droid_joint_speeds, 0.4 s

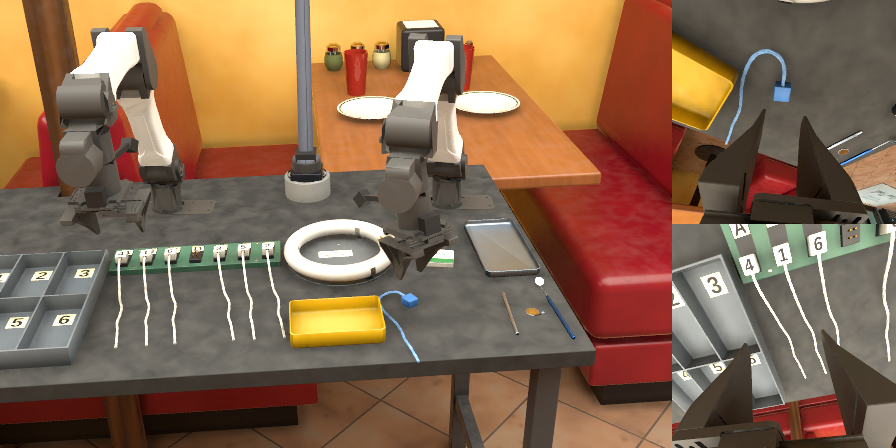R joints 0 27 69 85 89 -1, 399 -297 127, -4 2 -100, -3 100 2, 75. L joints 15 33 73 68 100 45, 454 194 67, 13 15 -98, -51 86 6, 38. Camera 1596 113 730, -89 -3 -45, -2 100 -3

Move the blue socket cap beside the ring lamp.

[0.00, 0.00, 0.00, 0.00, 0.00, 0.00, 0.00, 0.00, 0.00, 0.03, -0.03, 0.00, 0.02, 0.49]
